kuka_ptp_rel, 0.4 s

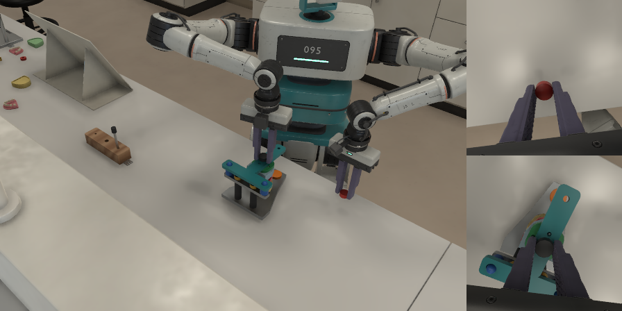R joints 113 31 -106 114 -73 79 92, 381 -98 145, 0 0 -100, 23 97 0, 26. L joints 110 35 -119 116 98 -68 45, 390 141 64, 0 0 -100, -50 -87 0, 26. Torso joints 389. Base. Camera 1404 4 966, -77 -14 -62, -19 98 1

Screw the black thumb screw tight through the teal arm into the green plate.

R: PTP_REL {A1 4.25, A2 -1.08, A3 -4.68, A4 -0.02, A5 2.89, A6 -3.71, A7 46.94}
R: GRIP(0.0)
L: PTP_REL {A1 0.09, A2 0.03, A3 0.06, A4 0.03, A5 0.10, A6 -0.08, A7 -0.03}
L: GRIP(0.0)
